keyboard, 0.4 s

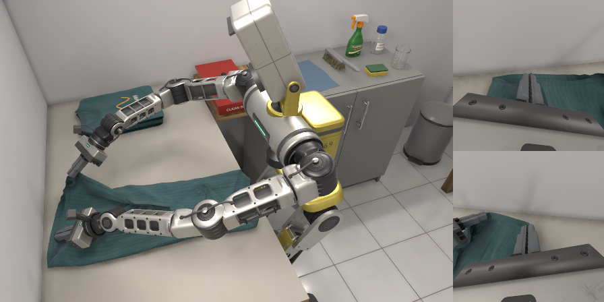R -521 862 828, -63 53 -56, -66 0 75, 2. L -507 916 620, -89 45 6, 6 0 100, 2. Base. Camera 1748, -1 68 73, 100 1 0

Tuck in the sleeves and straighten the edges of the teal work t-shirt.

R> d1 r1 w1 k1 x1 L> d1 r2 s1
